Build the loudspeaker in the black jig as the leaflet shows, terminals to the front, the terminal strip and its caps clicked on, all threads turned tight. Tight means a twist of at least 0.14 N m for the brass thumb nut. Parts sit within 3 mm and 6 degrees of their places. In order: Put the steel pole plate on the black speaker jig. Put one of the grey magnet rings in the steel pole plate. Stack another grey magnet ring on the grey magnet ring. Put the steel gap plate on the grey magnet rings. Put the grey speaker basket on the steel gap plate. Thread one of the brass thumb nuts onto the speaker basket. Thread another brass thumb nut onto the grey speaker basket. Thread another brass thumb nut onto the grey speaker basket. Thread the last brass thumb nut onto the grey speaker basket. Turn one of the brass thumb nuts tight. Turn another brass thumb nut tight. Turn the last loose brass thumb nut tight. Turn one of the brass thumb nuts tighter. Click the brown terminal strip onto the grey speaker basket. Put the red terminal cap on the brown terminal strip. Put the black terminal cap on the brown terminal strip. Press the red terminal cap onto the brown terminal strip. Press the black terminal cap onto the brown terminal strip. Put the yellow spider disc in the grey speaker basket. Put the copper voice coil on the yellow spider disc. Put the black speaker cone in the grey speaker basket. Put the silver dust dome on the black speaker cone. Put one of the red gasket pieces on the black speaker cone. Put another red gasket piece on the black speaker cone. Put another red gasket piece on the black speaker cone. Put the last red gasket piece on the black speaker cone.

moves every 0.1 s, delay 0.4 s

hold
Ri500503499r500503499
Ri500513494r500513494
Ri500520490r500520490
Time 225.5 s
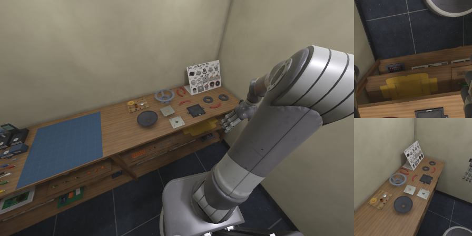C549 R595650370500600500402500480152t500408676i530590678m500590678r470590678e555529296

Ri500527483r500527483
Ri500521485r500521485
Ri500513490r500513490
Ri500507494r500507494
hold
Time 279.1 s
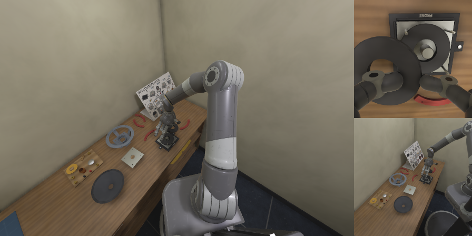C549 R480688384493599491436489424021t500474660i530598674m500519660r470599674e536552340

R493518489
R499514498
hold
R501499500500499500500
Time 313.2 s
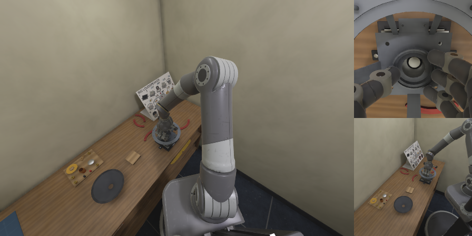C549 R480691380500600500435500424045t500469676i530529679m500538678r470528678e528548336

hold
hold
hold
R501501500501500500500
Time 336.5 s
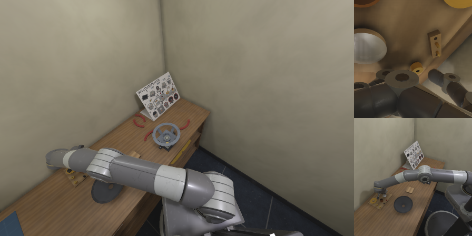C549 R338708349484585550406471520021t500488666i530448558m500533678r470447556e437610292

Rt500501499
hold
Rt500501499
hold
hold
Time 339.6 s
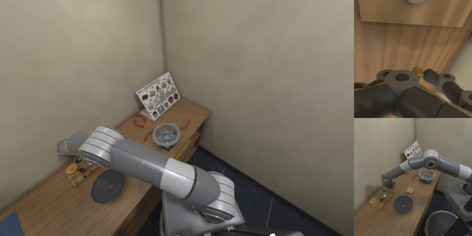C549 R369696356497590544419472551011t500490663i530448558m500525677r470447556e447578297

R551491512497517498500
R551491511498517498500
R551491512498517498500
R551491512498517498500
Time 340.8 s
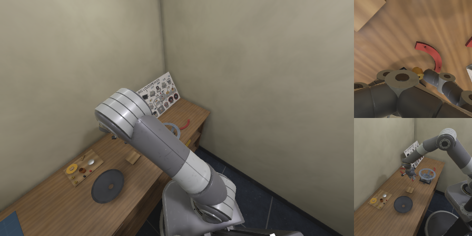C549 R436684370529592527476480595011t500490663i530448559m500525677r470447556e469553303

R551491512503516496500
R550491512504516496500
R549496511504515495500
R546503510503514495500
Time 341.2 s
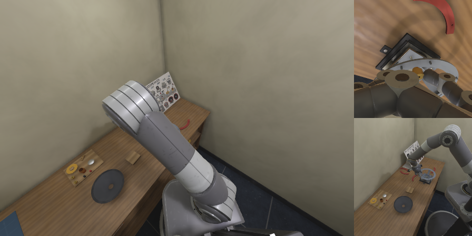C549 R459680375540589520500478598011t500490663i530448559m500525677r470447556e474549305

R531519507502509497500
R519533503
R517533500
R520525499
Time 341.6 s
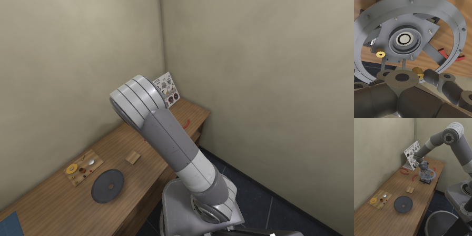C549 R480678379549586515520472594011t500490663i530448559m500525677r470447556e477548308

R519520499501500500500
R513517500
R506510500
R502503500
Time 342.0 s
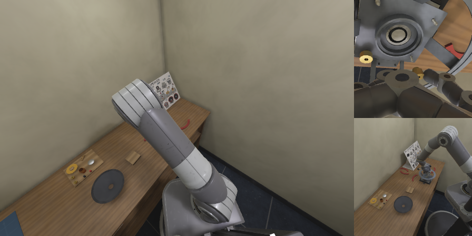C549 R489691380551585514523471593011t500490663i530448559m500525677r470447556e474554313

hold
hold
R498502500
R498504499499500500500
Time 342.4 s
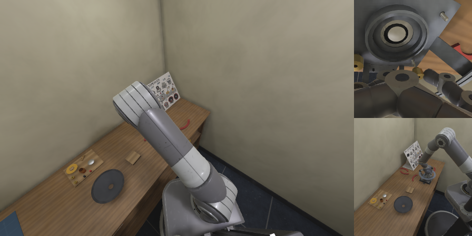C549 R493696380551585514523470593011t500490663i530448559m500525677r470447556e472557315

hold
R501502500
R502501500
R502501500
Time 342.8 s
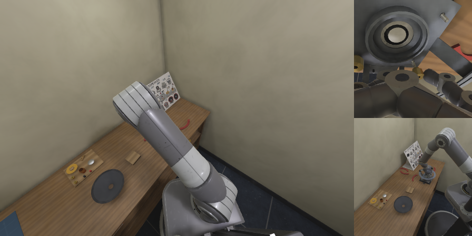C549 R492697380551585514523471593011t500490663i530448559m500525677r470447556e472557316

R501502500
R500504500
hold
hold
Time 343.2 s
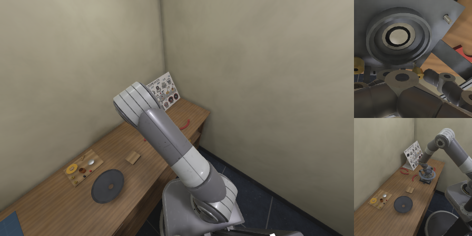C549 R493698380551585514523471593011t500490663i530448559m500525677r470447556e472558316

hold
Rt500500501i500500499m500502500r500500499
Rt500501501i500500499m500502499r500500499
Rt500501500i500500499m500502499r500500499
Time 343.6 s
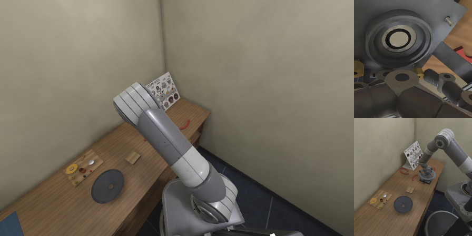C549 R493699380551585514523471593011t500490663i530448559m500525677r470447556e471558316

Rt500502499i500501499m500502499r500501499
Rt500501499m500504500
Rm500504501
Rt500500499m500504501
Rt500499500
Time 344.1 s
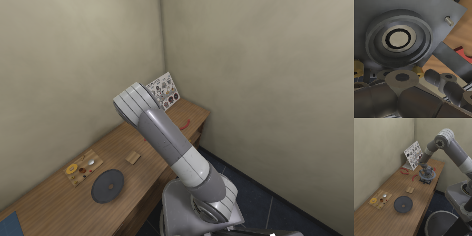C549 R493699380551585514523471593013t500490664i530447559m500527677r470446557e471558316

hold
hold
R496493500t500499503
R490484501
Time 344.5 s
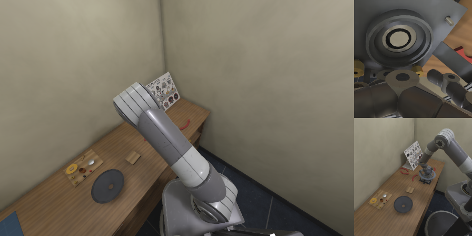C549 R493699380551585514523471593018t500490663i530447560m500532677r470446557e471558316

R482478504
R476474507t500500502
R477466505500499500500t500500501
R480461499499497501500
R473474487497492502500
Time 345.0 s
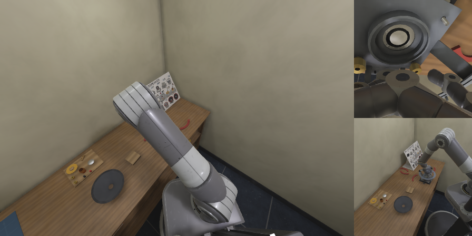C549 R490694380551585514523471593020t500489666i530447560m500532677r470446557e472556314

R461493478496487503500m500500501
R455505474496485504500
R455506473496484504500
R457506473496484504500
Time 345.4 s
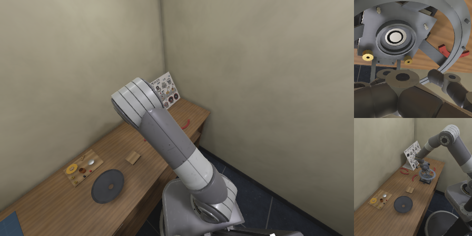C549 R479680381549586515520472594020t500489667i530447560m500532677r470446557e476549308

R456506473496484504500
R455506473497484504500
R455505473497484504500
R456505473498483504500
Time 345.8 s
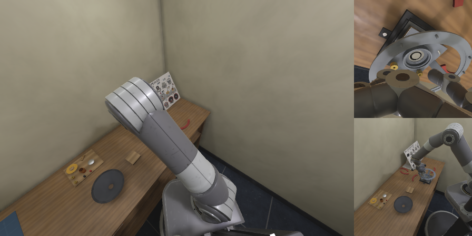C549 R460681370540589520498479598020t500489667i530447560m500532678r470446557e475547302

R456506474498483503500
R456507473499484503500
R455506474499484503500
R455505473500483503500
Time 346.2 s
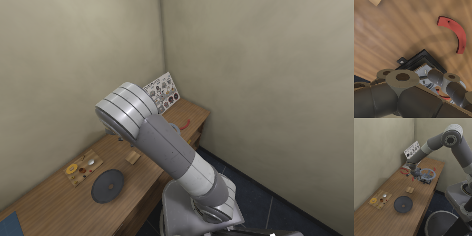C549 R440683358529592525475482595020t500489667i530447560m500532678r470446557e472548298

R456506474500483503500
R456506473500483503500
R456506474501483503500
R456506473502483502500
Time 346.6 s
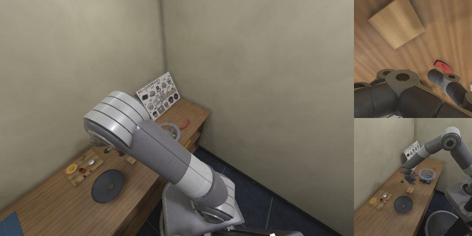C549 R417686345518594530450482585020t500489667i530447560m500532678r470446557e466551293

R456506473502484502500
R456506473503483502500
R456506474503483502500
R456505474504483502500
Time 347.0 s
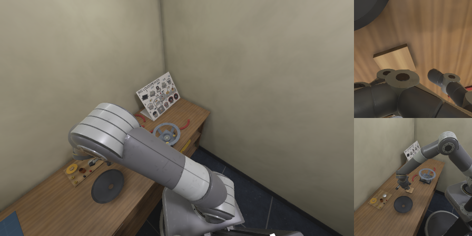C549 R397689334507594535431479569020t500489667i530447560m500532678r470446557e460556288

R456506474504484502500
R456506473505484501500
R456506473505484501500
R456506473505484501500
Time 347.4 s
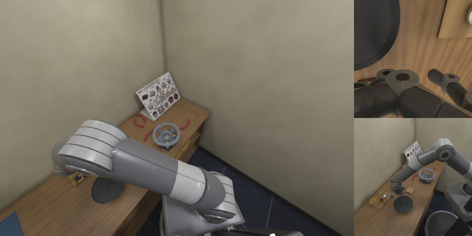C549 R377692322496592539416475548020t500489667i530447560m500532678r470446557e453563282

R456507474506484501500
R457510475507484501500
R461515477506486501500
R475520486504491501500
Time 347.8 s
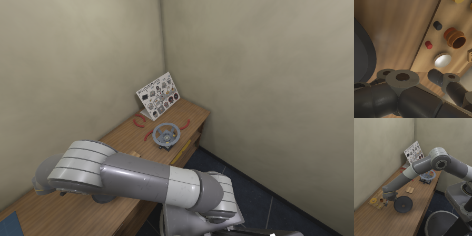C549 R360694312487589543408473528020t500489667i530447560m500532678r470446557e446573275

R490521494502496501500
R498513499
R500504500500499501500
hold
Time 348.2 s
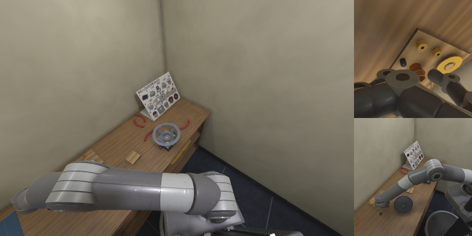C549 R342700301478586546404472506020t500489667i530447560m500532678r470446557e440587269

R501499501
hold
hold
R500505501t500499500
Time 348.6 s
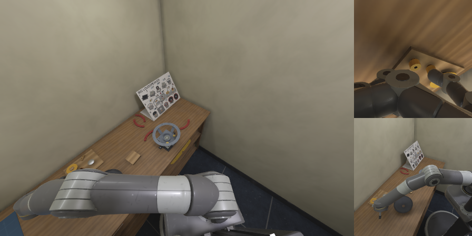C549 R341705301476585547404471503020t500489667i530447560m500532678r470446557e439590268

R500511501
R500512501
R500509500
hold
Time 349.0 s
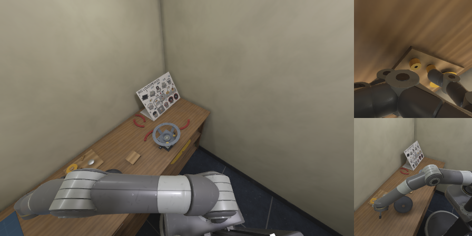C549 R341704301476585547404471503020t500489667i530447560m500532678r470446557e439590268

Rt500500499
R500500500t500499500
Rt500500499
Rm500498501
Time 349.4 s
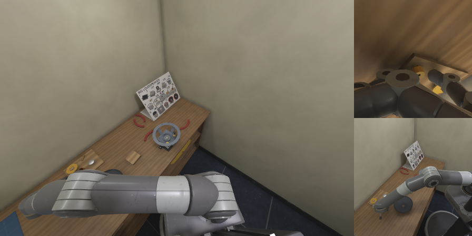C549 R341709301476585547404471503021t500488667i530447560m500532678r470446557e438593268

Rm500495499
Rm500495499
Rt500501499m500495499
Rm500495499
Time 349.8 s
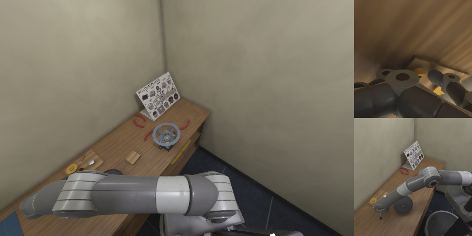C549 R341709301476585547404471503021t500488666i530447560m500532679r470446557e438593268

Rm500495499
Rt500501499m500495499
Rt500500499m500495499
hold
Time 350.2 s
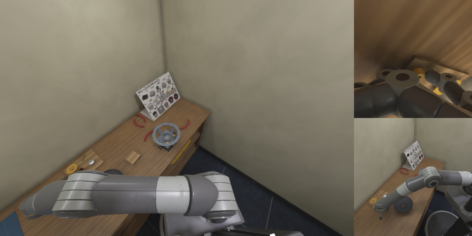C549 R341709301476585547404471503013t500489665i530447560m500526678r470446557e438593268

hold
R501488500t500501499e502491505
R504477502500501500500t500503499
R518476511t500504498
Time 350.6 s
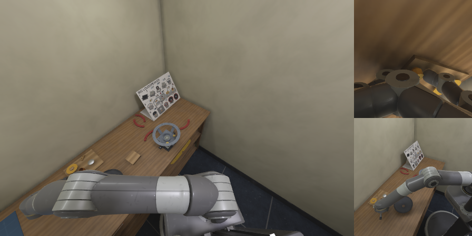C549 R341709301476585547404471503012t500488665i530447560m500524677r470446557e438593268

R534483520500501500500
R542487526500502500500
R545490526499503499500
R545492527
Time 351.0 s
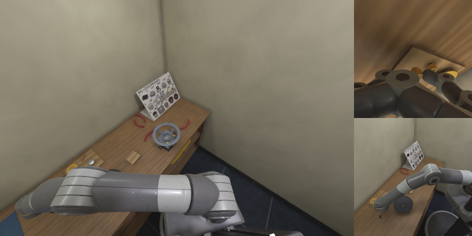C549 R344702303476585547404471504012t500488665i530447560m500524677r470446557e441585270

R545492527500502499500
R546491528500503499500
R545491527
R545492527500502500500
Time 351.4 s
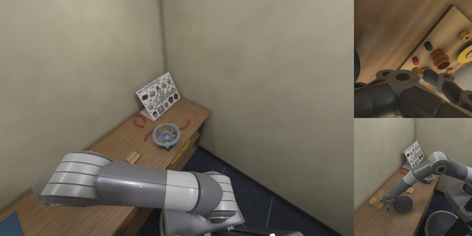C549 R365697316477585547405471507012t500489664i530447560m500524677r470446557e449569273

R545492527500503500500
R546491526
R545491527500502499500
R545492527500503499500
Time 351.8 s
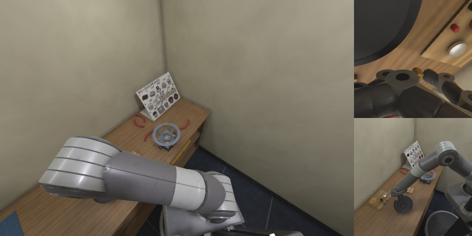C549 R383694326478585548405470509012t500489664i530447560m500524677r470446557e457558274

R545492527
R545492527500502499500
R545492527501502500500
R541493524501502500500
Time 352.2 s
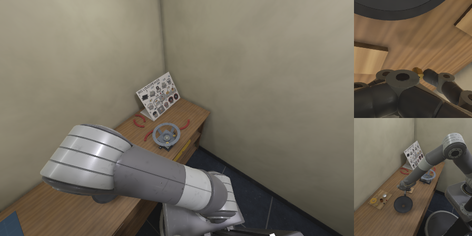C549 R405690339480585548405471513012t500489664i530447560m500524677r470446557e464550275

R536493520500502499500
R535494521500502499500
R541494525500502500500e490511476
R543492525501502500500e489512481
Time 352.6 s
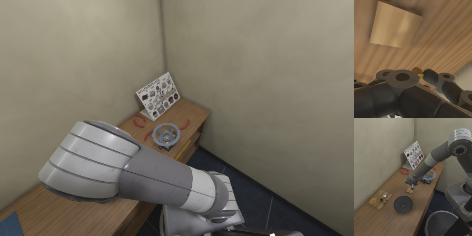C549 R424686350481585549406471515012t500489664i530447560m500524677r470446557e468546271

R544491527501503500500e492508494
R546491529e494505504
R546492528500502500500e496503512
R545492527501502499500e498501517
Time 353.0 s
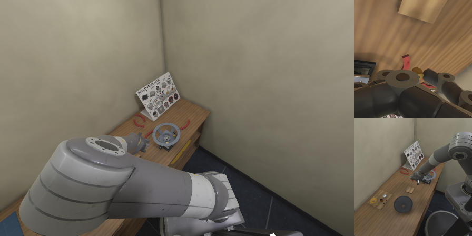C549 R440683360483585549406471517012t500489664i530447560m500524678r470446557e466548264

R545492527501502499500e499500521
R545493527500503500500e499501525
R545497526e497505528
R537507523500502500500e491513530
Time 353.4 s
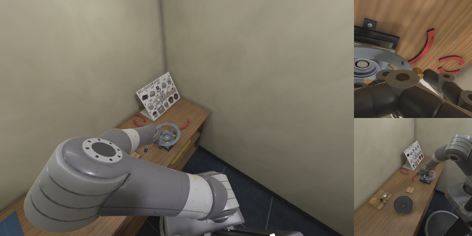C549 R459680371484585550406471520012t500489664i530447560m500524678r470446557e464549269

R520524517e479527529
R506534515e473536527
R500531518e479534526
R500524520e486527524
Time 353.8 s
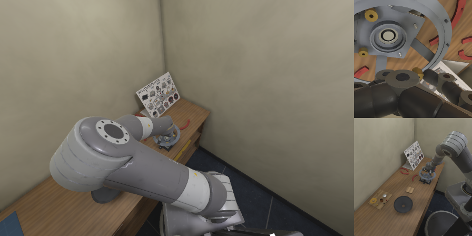C549 R478679382486585550407471523012t500489664i530447560m500524678r470446557e462552281

R501520517e490522520
R500516511e493517514
R499508504
hold
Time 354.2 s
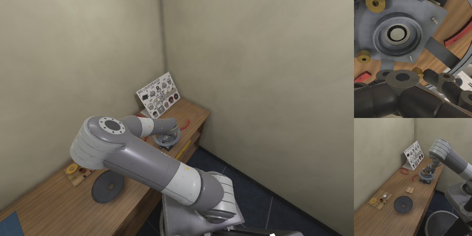C549 R480692390486585551407471523012t500489664i530447560m500524678r470446557e453566293

hold
hold
hold
R500502499
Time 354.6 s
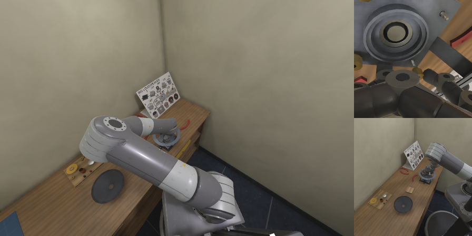C549 R480697393486585551407471523012t500489664i530447560m500524678r470446557e451571297

R500503497
R500503499500499500500
R500502501
R500502502
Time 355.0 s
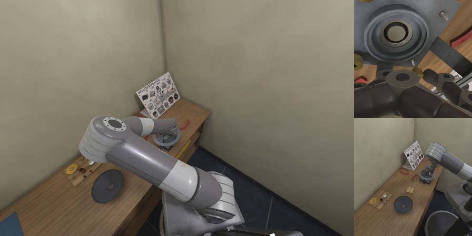C549 R480697393486585551407471523012t500489664i530447560m500524678r470446557e451571297

R500502502
R500502500
R500503499
hold
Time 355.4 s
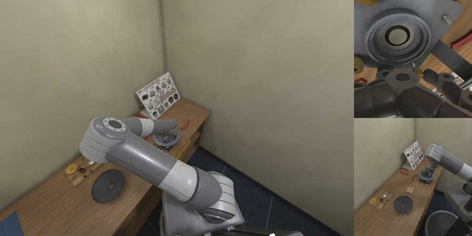C549 R480698393486585551407471523012t500489664i530447560m500524678r470446557e451572297

R500501500
hold
hold
hold
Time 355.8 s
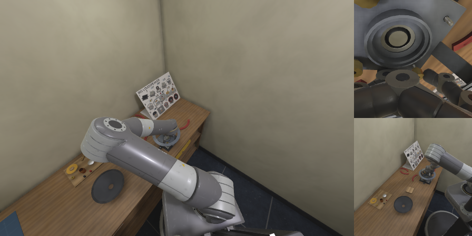C549 R480699393486585551407471523012t500489664i530447560m500524678r470446557e451573298

Ri500500499m500502499r500500499
Ri500500499r500500499
Rt500503498i500501500m500502499r500501500
Rt500503498i500501500m500503500r500501500
Rm500504500
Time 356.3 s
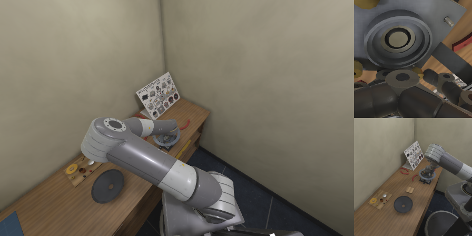C549 R480699393486585551407471523012t500489664i530447560m500525677r470446557e451573298

Ri500500499m500505501r500500499
Rt500502499m500504501
Rt500501499
Rt500500499m500501500
